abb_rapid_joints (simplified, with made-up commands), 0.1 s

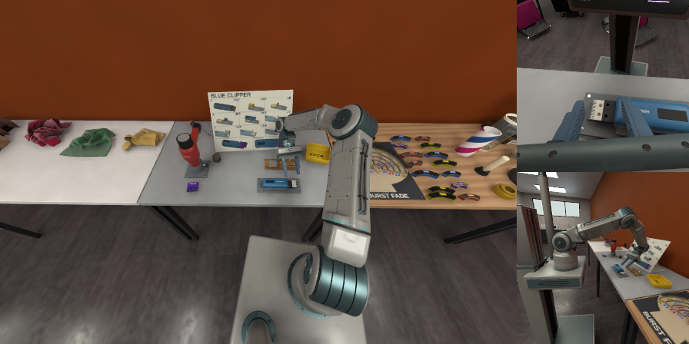R joints 9 64 38 81 -28 101 18, 483 83 83, -73 -28 -62, -34 94 -1, 48. Torso joints 546. Base. Camera -4 162 729, 58 9 -81, 16 -99 0
MoveAbsJ [8.9,63.7,38.4,80.6,-28.0,100.5,18.0], v10, fine, tool0;
g_MoveTo 48.0;
Set_torso [546.5];
Set_base [0.0,0.0,0.0];

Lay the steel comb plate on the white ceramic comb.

MoveAbsJ [11.7,64.1,37.7,77.7,-19.3,99.2,25.6], v150, fine, tool0;
Set_base [0.2,0.0,0.0];
